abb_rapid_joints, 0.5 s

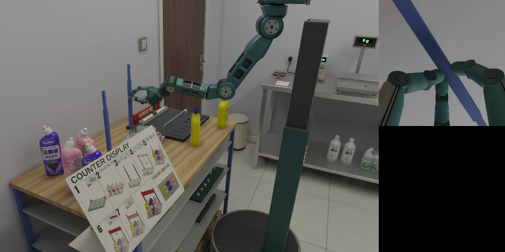R joints -23 24 77 -28 -60 -3, 703 195 243, 95 27 -13, -2 51 86, 7, tips 0 -5 147, 20 11 153, -6 4 149. Torso joints 834. Base. Camera -178 1353 718, 39 -83 -41, -90 -44 2
MoveAbsJ [-22.9,24.1,76.6,-27.8,-59.5,-3.2], vmax, fine, tool0;
g_MoveTo 7.0;
Set_thumb [0.0,-5.4,147.3];
Set_index [19.8,11.4,152.9];
Set_middle [-6.2,3.6,149.3];
Set_torso [833.8];
Set_base [0.0,0.0,0.0];

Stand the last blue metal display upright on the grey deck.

MoveAbsJ [-21.2,24.4,77.3,-22.7,-60.6,-8.6], vmax, fine, tool0;
g_MoveTo 25.2;
Set_thumb [0.0,13.6,133.8];
Set_index [-20.2,-11.5,122.0];
Set_middle [22.6,-13.3,122.4];
Set_base [-0.2,0.0,0.0];
